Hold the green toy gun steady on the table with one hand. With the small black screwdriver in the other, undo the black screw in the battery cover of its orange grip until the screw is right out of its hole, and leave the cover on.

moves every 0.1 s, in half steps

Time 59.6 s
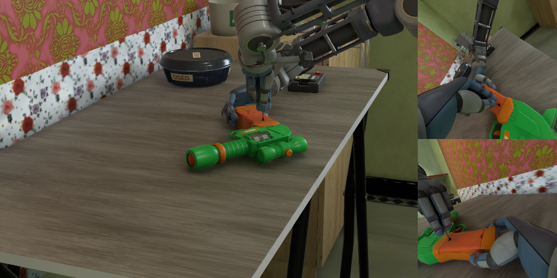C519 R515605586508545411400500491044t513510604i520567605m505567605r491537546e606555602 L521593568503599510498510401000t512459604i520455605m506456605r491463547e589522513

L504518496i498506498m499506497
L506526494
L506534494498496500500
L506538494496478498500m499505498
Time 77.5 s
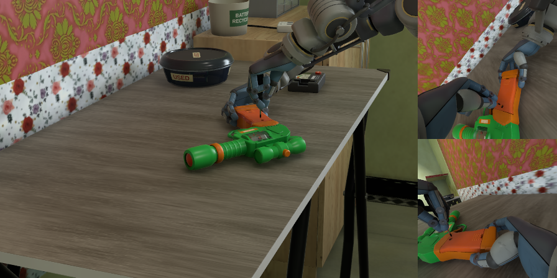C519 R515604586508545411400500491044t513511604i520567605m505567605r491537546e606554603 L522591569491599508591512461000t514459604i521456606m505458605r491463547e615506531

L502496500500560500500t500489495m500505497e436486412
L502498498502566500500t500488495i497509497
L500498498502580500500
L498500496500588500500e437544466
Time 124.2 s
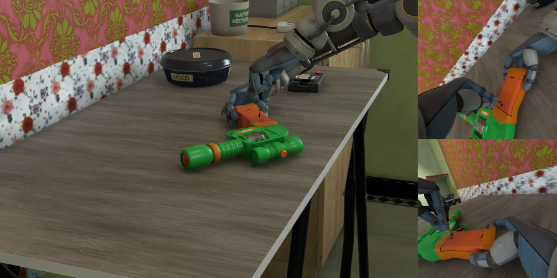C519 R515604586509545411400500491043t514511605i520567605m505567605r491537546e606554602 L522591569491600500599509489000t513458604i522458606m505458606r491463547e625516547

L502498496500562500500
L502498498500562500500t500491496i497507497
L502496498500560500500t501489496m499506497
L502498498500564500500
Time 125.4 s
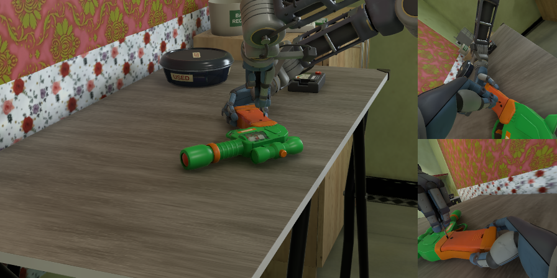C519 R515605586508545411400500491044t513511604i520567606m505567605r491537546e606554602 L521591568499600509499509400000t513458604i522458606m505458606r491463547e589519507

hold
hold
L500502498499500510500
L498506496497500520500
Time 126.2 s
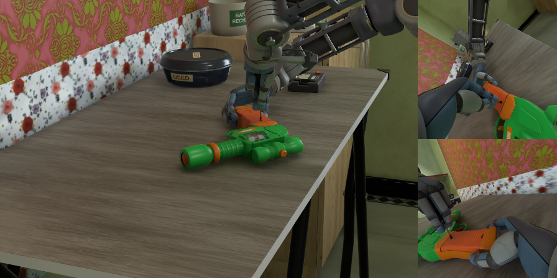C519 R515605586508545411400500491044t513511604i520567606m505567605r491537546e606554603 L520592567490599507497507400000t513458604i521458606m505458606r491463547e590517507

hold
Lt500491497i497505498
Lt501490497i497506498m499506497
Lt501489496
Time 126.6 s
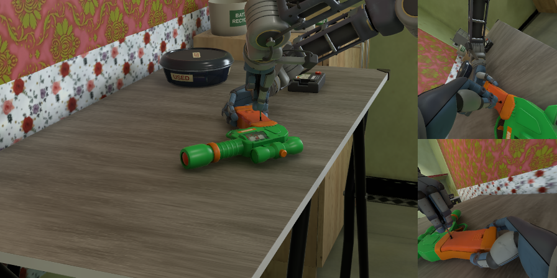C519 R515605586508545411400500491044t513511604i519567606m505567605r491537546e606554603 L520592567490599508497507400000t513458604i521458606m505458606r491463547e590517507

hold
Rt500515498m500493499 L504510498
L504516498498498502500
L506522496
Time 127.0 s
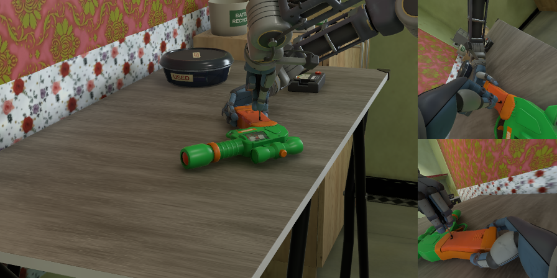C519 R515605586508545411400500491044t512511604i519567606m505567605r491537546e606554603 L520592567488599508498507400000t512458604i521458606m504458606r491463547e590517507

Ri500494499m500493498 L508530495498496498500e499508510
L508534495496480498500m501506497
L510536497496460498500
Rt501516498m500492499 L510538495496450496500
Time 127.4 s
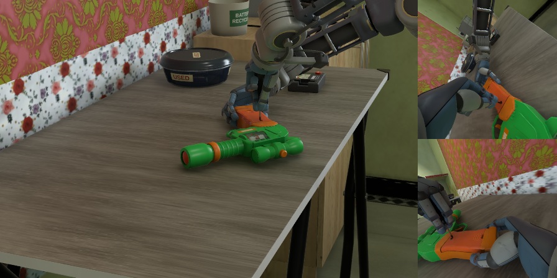C519 R515605586508545411400500491043t512511604i520567605m505567605r491537546e606554602 L520593568487599506518508402000t513458604i521458605m505457606r491463547e593512509

Rt501518497i500494500 L512538495496448496500
Ri500493500 L512538497496448496500
Rm500491498 L512538499496448496500
L510538499496448494500
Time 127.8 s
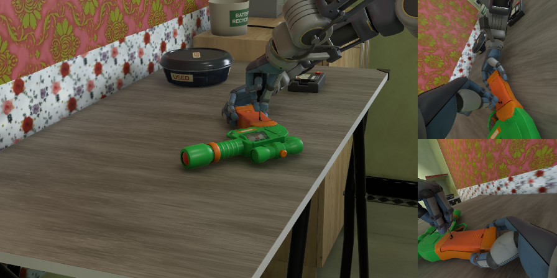C519 R515605586508545411400500491043t512511604i520567606m505567605r491537546e606555602 L521593568486599501554508416000t513458604i521459605m505457606r491463547e600506513

L510538499496450494500
Rt501516497i499494499m500492498 L510538499496468496500
L510538497
hold
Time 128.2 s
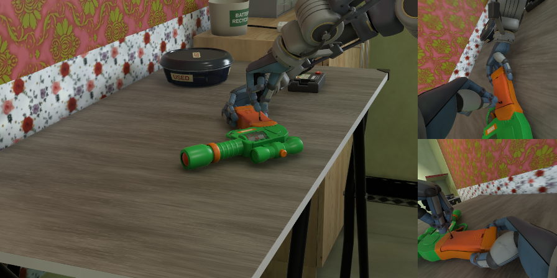C519 R515605586509545411400500491043t513511604i520567605m504567605r491537546e606555602 L521593568486599498569508428000t513458604i521459605m505457606r491463547e606505520

hold
Rt501517498i500493500 L506526496
L504514496498500496500
L502504498500500498500
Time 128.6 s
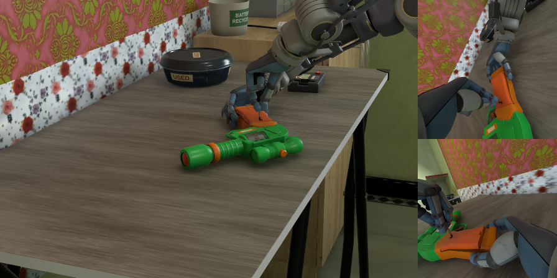C519 R515605586509545411400500491043t513511604i520567605m505567605r491537546e606555602 L521592568486599498568508427000t513458604i521458605m505457606r491463547e606505520

L502496498500500500500
L502492500
L504488500500504500500t501491497
L502488498500530500500t501492497i498505498m499506497e480500473
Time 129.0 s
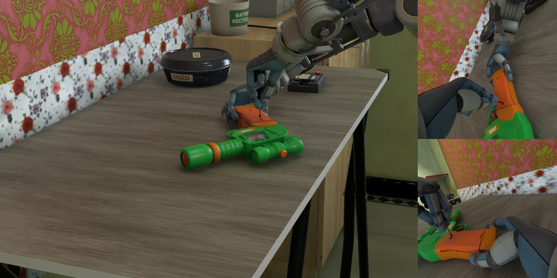C519 R515604586509545411400500491043t513511605i520567606m505567605r491537546e606554602 L522591568487599498565507424000t513458604i521458605m505457606r491463547e607504520

L500490496500558500500
L496494496500574500500
L496496496500578500500i497505498
L498498496502566500500t501492497
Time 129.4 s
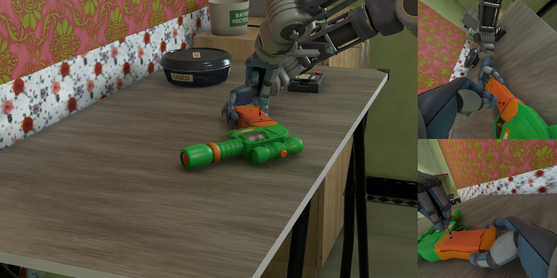C519 R515605586508545411400500491043t513511605i520567606m505567605r491537546e606554603 L520590568487599505517507402000t513458604i521458605m504458606r491463547e596509510

L498498496502548500500
L500498498500528500500
L502498500500514500500
hold
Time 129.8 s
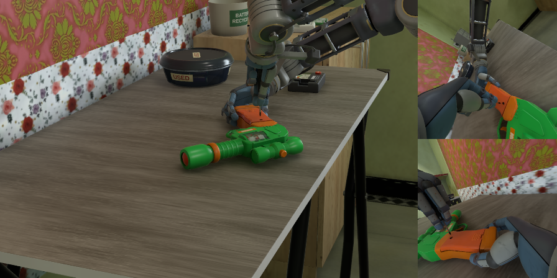C519 R515604586509545411400500491043t513511605i520567606m505567605r491537546e606554603 L520590567488599508497507400000t512459604i520458605m504458606r491463547e591515508

hold
hold
L502506498502500494500
L502512498501500488500
L502510498
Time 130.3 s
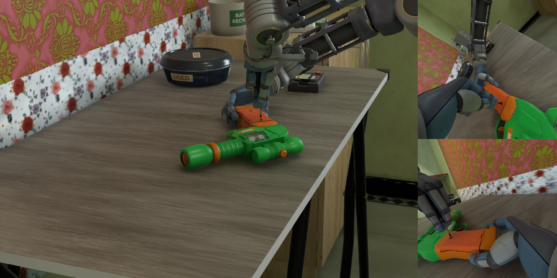C519 R515605586509545411400500491043t513511605i520567606m505567605r491537546e606554602 L520592567493599508498508400000t512459604i520458605m504458606r491463547e589517508

hold
L502502498
L502506498
L502504500500500498500
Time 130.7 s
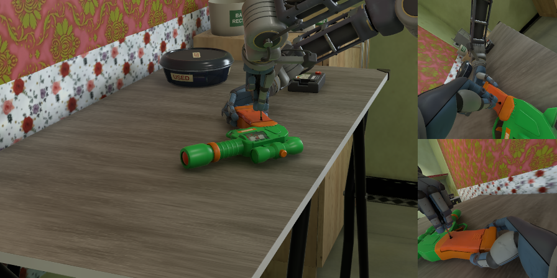C519 R515605586509545411400500491043t513511605i520567606m505567605r491537546e606554603 L520592567494599508498508400000t512458604i520458605m504458606r491463547e589518508

Lt501491497i498506498
Lt502490496
Rt501516497i499494499m501493499 Lt502488495i498507497m500506496
L502506498
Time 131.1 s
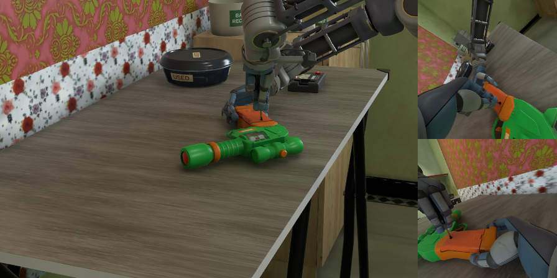C519 R515605586508545411400500491043t513511605i520567605m505567605r491537546e606554603 L520592567495600508498508400000t512458604i520459605m504458606r491463547e589518508

L504510498
L504516498498500500500m500507497
Rt501517497m500492499 L506524498
L508530497496498498500
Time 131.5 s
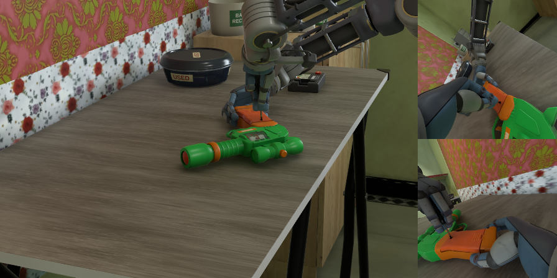C519 R515605586508545411400500491043t512511604i520567605m505567605r491537546e606554603 L520593567494599508498508400000t513458604i521460605m504458606r491463547e589518508

L510534497496480496500i498504498
L512538499496460496500
L512538497496450496500e528474520
L512538497496448496500t502489496
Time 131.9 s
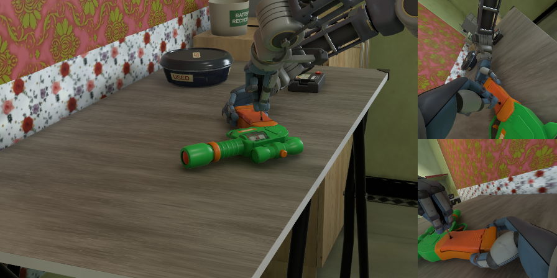C519 R515605586508545411400500491043t512511604i520567605m505567605r491537546e606555602 L521593567492599507523508403000t512458604i520461604m504458606r491463547e594512509

L512538499496448496500
Rt502516498m500493499 L512538499496448496500
L512538499496448496500
L512538499496450496500
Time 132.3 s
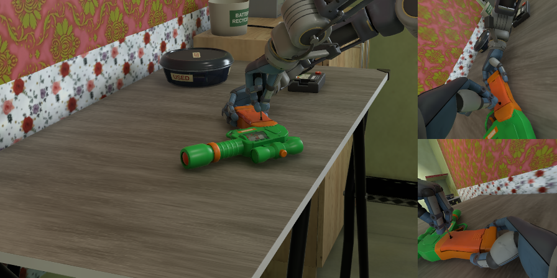C519 R515605586508545411400500491043t513511604i520567605m505567605r491537546e606555602 L521593568491599503558508419000t512458604i520461604m504458606r491463547e602506514

L510538499496468496500
hold
hold
hold
hold
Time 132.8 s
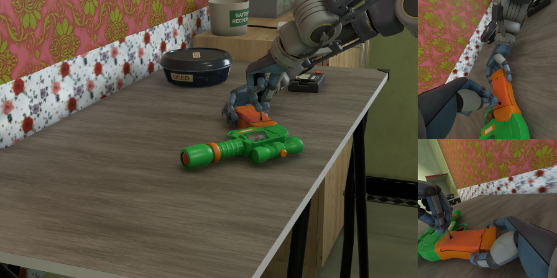C519 R515605586508545411400500491043t513511604i519567605m505567605r491537546e606555602 L522593568490599502569508428000t512458604i520461604m504458606r491463547e605505518

Le484514497
hold
L510538497496482494500
L510540499496460494500
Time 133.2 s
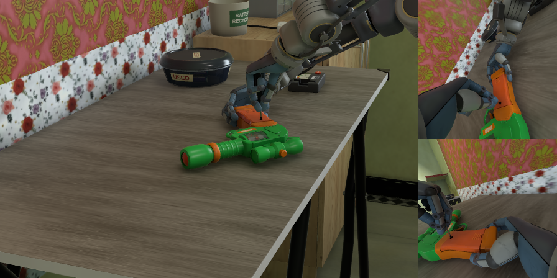C519 R515605586508545411400500491043t513511604i519567605m505567605r491537546e606555602 L522593568490600501573508432000t512458604i520461604m504458606r491463547e606505520

L510540501496450496500
L510540499498448496500
L510540499498448496500
L508540501496446496500
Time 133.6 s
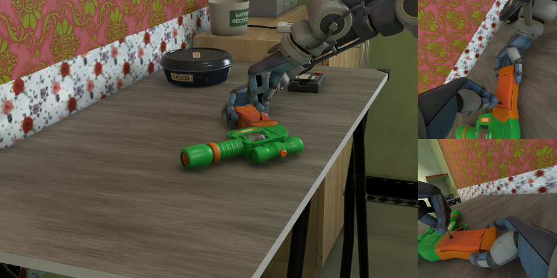C519 R515605586509545411400500491043t513511604i519567605m505567605r491537546e606555602 L522593568491600498593508463000t512458604i520461604m504458606r491463547e619511539

L508540501496446494500
Rt501516497m500492498 L508538501496446496500
L506538502496446496500
L506538502498448496500
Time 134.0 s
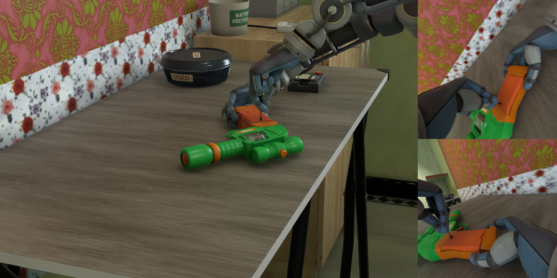C519 R515605586509545411400500491043t513511604i519567605m505568605r491537546e606555602 L522593569493600494600507502000t512459604i520461604m504458606r491463547e629530556

L508538499498464496500
L508538497498484496500
hold
hold
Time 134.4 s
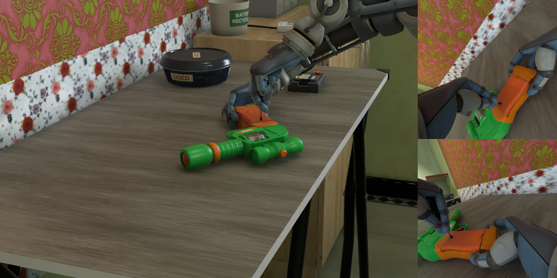C519 R515605586509545411400500491043t513511604i519567605m505568605r491537546e606555602 L522593570493599492598508518000t512459604i520461604m504458606r491463547e630536559

L504526498500498496500
L504514498500498498500
L502504498
L502496498500500500500
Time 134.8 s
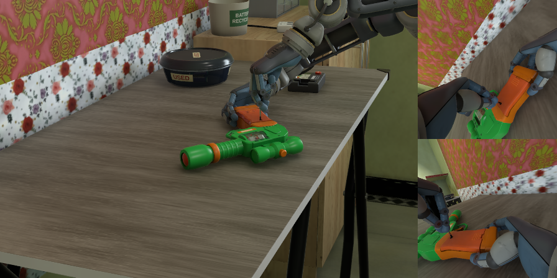C519 R515605586509545411400500491043t513511604i519567605m505567605r491537546e606555602 L522592570494599492598508518000t513458604i521460605m504458606r491463547e630536559

L500492498
L502490498502504502500t501491497i498504499m501506497
Rt501517497m500491498 L502490498502522500500t501493497m501505497
L502494496500544500500
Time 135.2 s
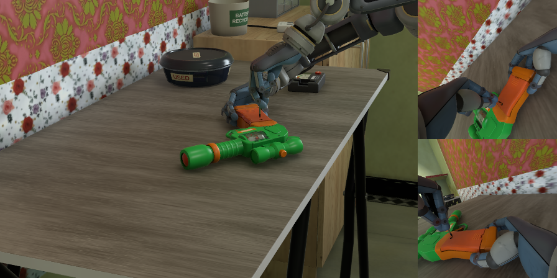C519 R515604586509545411400500491043t513511604i519567605m505567605r491537546e606554602 L522591569493600494600508506000t513458604i521458606m506457606r491463547e630532558

L501496492500558500500
L502500494500562500500
L502500494500562500500t500492497m499506497
L502498496500562500500t501490497
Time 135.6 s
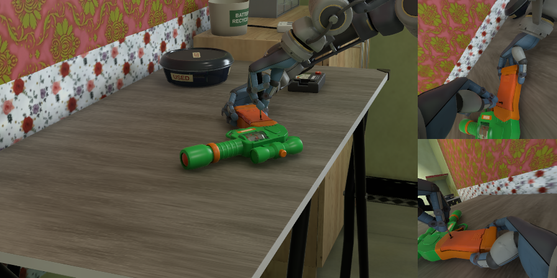C519 R515604586508545411400500491043t513511604i519567605m505567605r491537546e606554603 L522591568491600497592508461000t513458604i521458605m505457606r491463547e621511541

L502496498500560500500t501489496i497506497m499507496
L502496498500560500500i497507497
L500498498500572500500
L498498498502586500500
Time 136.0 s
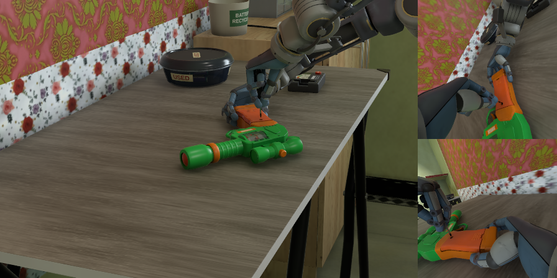C519 R515604586508545411400500491043t513511604i519567605m505567605r491537546e606554603 L521591568490599502561508421000t513457604i521459605m505457606r491463547e605504516

L498498496502586498500e429538431
L498500496502580498500
L500502498500568498500t501492497i498505498m500506497
L500502496500552500500
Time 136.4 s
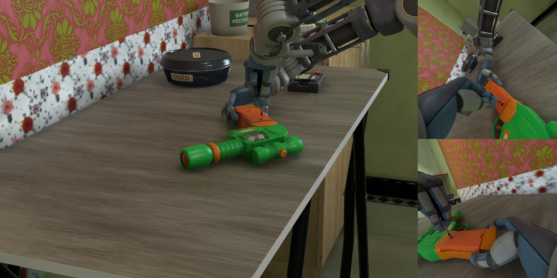C519 R515605586508545411400500491043t513511604i519567605m505567605r491537546e606554603 L521590568493600507511508401000t513457604i521459605m505457606r491463547e592513506

L502502498500534500500
L502500500500518498500t501493497
L502500500500508498500
Lm500505497
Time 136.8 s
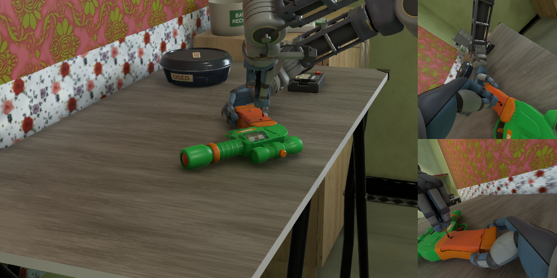C519 R515605586509545411400500491043t513511604i519567605m505567605r491537546e606554602 L521591567495600508498508400000t513458604i521459605m505457606r491463547e588518505

L500498498m500505498
hold
hold
L502500500500500504500
L500504498499500508500
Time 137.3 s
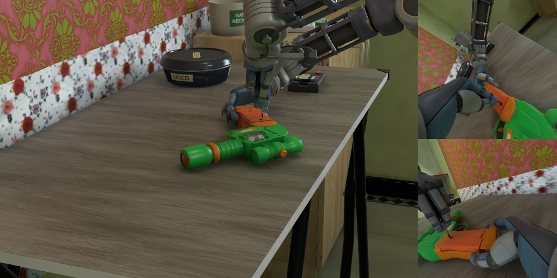C519 R515605586509545411400500491043t513511604i519567605m505567605r491537546e606554603 L520591567493599508498508400000t513458604i521459605m505457606r491463547e588518505

L500504498499500508500
L502504498
L502504498
L502506498
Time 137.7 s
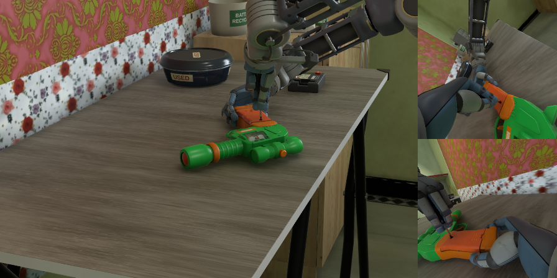C519 R515605586509545411400500491043t513511604i519567605m505567605r491537546e606554603 L520592567490599507497507400000t513458604i521459605m505457606r491463547e589517505

Lm500506497
L502504500t501491497
Lt501490497m500507497
Lt501489496i497506498m500507496
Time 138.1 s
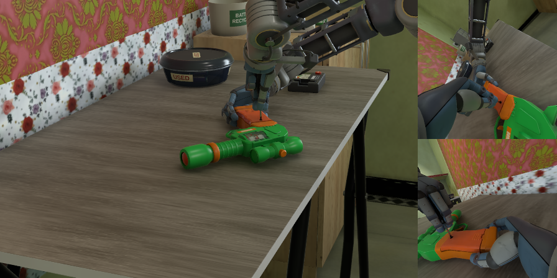C519 R515605586508545411400500491043t513511604i519567605m504567605r491537546e606554603 L520592567490599508497507400000t513458604i521459605m505457606r491463547e589517505

hold
L504508498
L504514498498500500500
Rt500517498i500493500m501492499 L504522498496500500500
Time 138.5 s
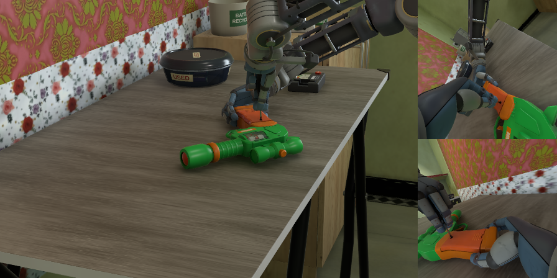C519 R515605586508545411400500491043t512511604i519567605m504567605r491537546e606554603 L520592567490599507497507400000t513458604i520458606m505457606r491463547e589517505

L506532496
L510538495496484498500
L510540495496464496500e517484517
Rt501515497i500494499 L512542495496452496500
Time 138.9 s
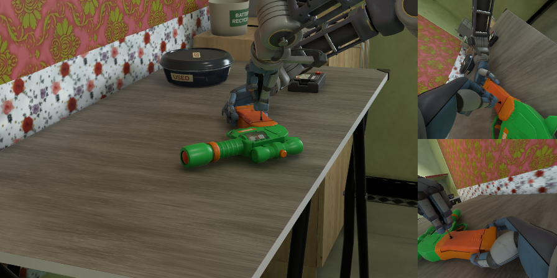C519 R515605586508545411400500491043t512511605i520567605m505567605r491537546e606555602 L521593568488599506515507401000t512458604i520459605m505457606r491463547e591513506

L512542497494448496500
Rt501514498i500495500m500493499 L512542497494448496500m499508496
Rt501515498 L512542497496448496500
Rt501516498 L512542497496448496500
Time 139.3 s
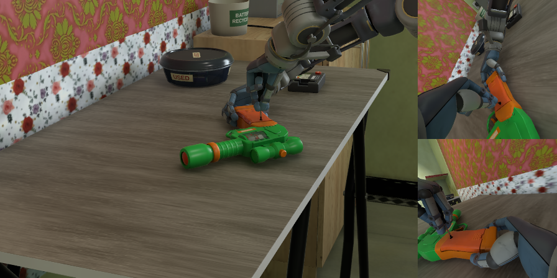C519 R515605586508545411400500491044t512511604i520567606m505567605r491537546e606555602 L522593568487599501552507415000t512458604i520459605m504457606r491463547e599506511

L510542497494448496500
L510542497494464496500
Ri499493499m500492498 L508542495496484496500
L508542493
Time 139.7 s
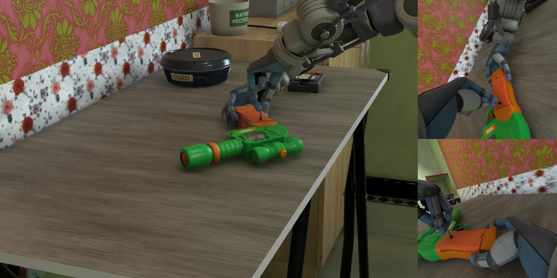C519 R515605586508545411400500491043t513511604i520567605m505567605r491537546e606555602 L522593568487599498569508428000t512458604i520459605m504457606r491463547e605505519

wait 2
Rt501517497
Rm500491498
Le484518499
L508542495496488494500
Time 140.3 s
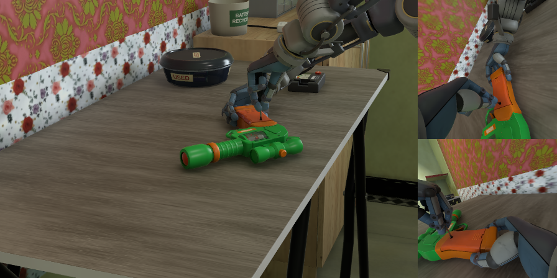C519 R515605586509545411400500491043t512511604i520567605m505567605r491537546e606555602 L522593568487599498569508428000t512458604i520459605m504457606r491463547e605505518

L510544497495466492500
L510544497494452494500
L510544497494448494500
L508544497496448494500
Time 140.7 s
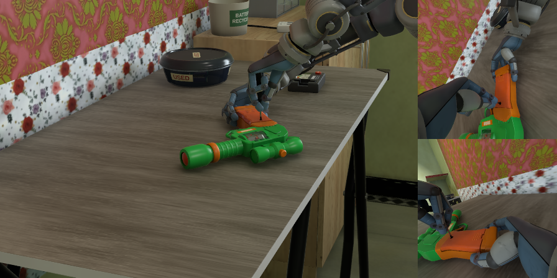C519 R515605586509545411400500491043t512511604i520567605m505567605r491537546e606555602 L522593569489599494587507452000t512458604i519459605m504457606r491463547e616509535

L508544497496446494500
L508542497496446494500i499505498
L508542497496446496500
L508542497496446496500
